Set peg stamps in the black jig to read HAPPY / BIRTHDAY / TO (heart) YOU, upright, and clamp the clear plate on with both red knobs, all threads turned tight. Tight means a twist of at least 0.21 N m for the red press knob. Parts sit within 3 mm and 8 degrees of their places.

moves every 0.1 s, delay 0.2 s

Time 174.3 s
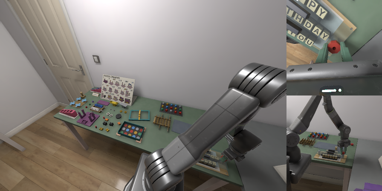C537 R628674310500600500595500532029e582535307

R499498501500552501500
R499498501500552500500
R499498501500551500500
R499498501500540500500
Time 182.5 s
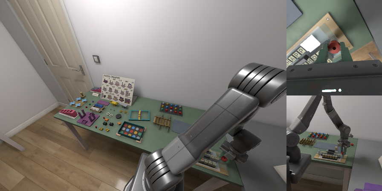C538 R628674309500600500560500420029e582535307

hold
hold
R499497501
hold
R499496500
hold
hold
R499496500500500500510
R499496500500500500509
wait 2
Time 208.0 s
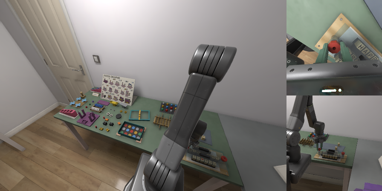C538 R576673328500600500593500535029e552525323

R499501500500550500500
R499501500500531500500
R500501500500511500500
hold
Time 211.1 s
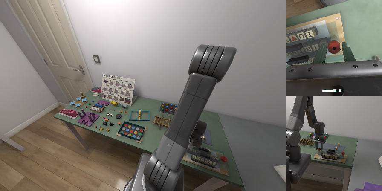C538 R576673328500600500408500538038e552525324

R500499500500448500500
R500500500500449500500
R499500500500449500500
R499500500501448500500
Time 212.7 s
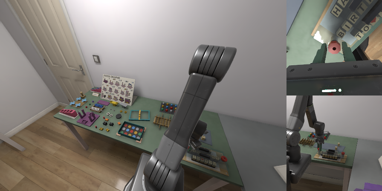C538 R576673328500600500536500407038e552525324

hold
hold
R499500500500512500500
R499500500500533499500
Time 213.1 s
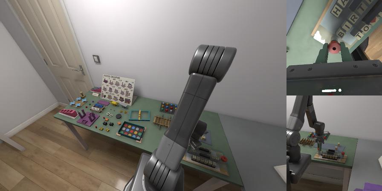C538 R576673328500600500536500407029e552525324

R499500499500547499500
R499500499500551500500
R499500499500552500500
R499500500500552500500
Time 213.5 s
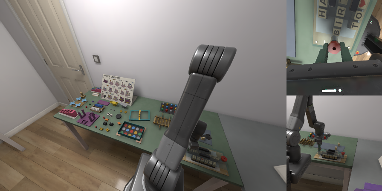C538 R576673328500600500485500401029e552525324

R499500500500552500500
R499500500500552500500
R499500500500551500500
R499499500500551500500
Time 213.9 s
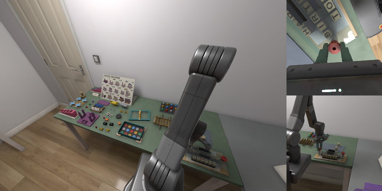C538 R576673328500600500419500441029e552525324

R499499500500552500500
R499499500500552500500
R500499500500552500500
R500499500500552500500
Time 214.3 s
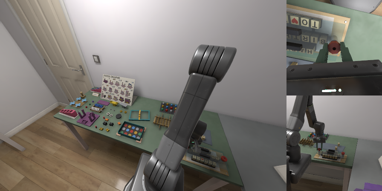C538 R576673328500600500401500515029e552525324

R500499500500552500500
R499499500500551500500
R499499500500551500500
R499499500500552500500
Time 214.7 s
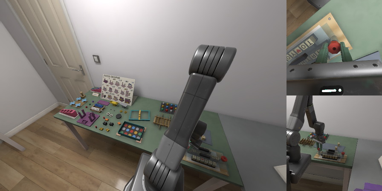C538 R576674328500600500441500580029e553525324

R500499500500552500500
R500499499500552500500
R500499499500552500500
R499499499500552500500
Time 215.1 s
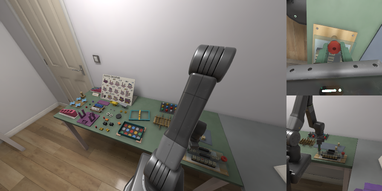C538 R576674328500600500515500599029e552525324

R499499500500552500500
R499499500500552500500
R500499499500551500500
R500499499500551500500
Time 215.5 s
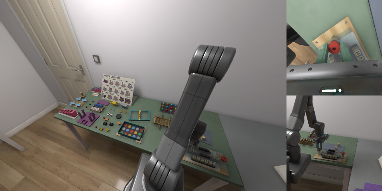C538 R576674328500600500581500559029e552526324

R499499499500552500500
R499499499500552500500
R499499499500540500500
R499499499500519500500
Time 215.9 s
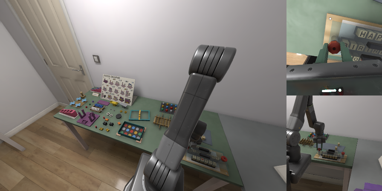C538 R576674328500600500599500485029e552526324

hold
hold
R499499499500500500510
R499499499500500500509
hold
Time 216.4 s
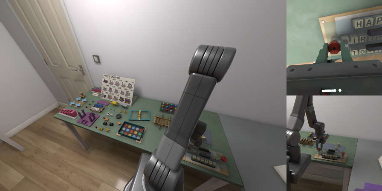C538 R576674328500600500592500460029e552526324

R500499500
R500499500500497500500
R500499500500478500500
R499500500500459500500
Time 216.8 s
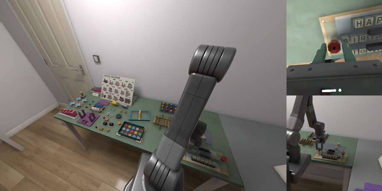C538 R576673328500600500592500460038e552525324

R499500500500450500500
R499500499500448500500
R500499499500448500500
R500499500500449500500
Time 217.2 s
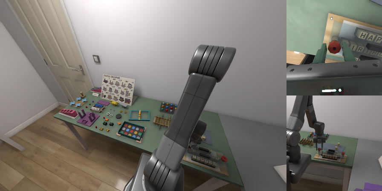C538 R576673328500600500599500510038e552525324

R500500500500449500500
R499500500500448501500
R499500499500448501500
R500499499500449500500
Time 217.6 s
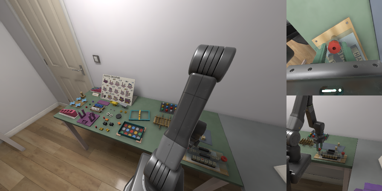C538 R576673328500600500563500577038e552525324

R500499499500449500500
R499500500500448500500
R499500500500448500500
R499500500500448500500
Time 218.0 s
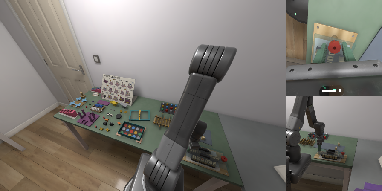C538 R576673328500600500490500600038e552525323

R500499500500448500500
R500499499500449500500
R500500499500449500500
R499500500500448500500
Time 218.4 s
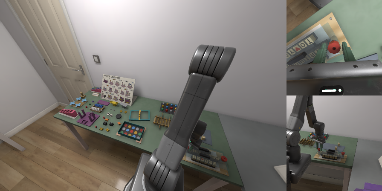C538 R576673328500600500422500563038e552525324

R499500500500448500500
R499499499500449500500
R500499499500449500500
R500500500500448500500
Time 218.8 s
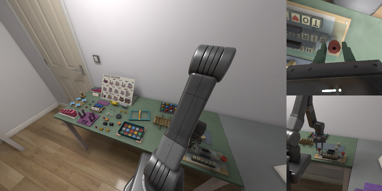C538 R576674328500600500401500490038e552525324

R500500500500448500500
R499500500500448500500
R499499499500449500500
R499499499500449500500
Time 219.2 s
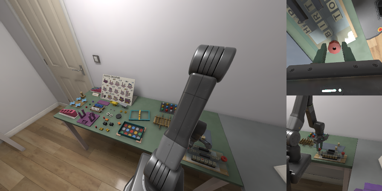C538 R576674328500600500437500422038e552525324

R500500500501448500500
R500500500501452500500
R500499500500470500500
R499499499
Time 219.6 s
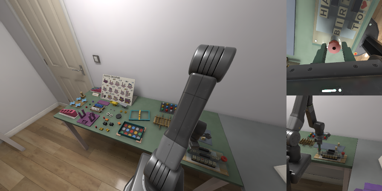C538 R576673328500600500510500401038e552525324

hold
R499500500500500500462
hold
hold
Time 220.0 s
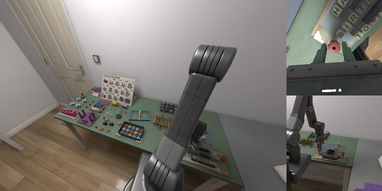C538 R576673328500600500536500407038e552525323

hold
hold
hold
R500500500500504500500
R500500500500522500500
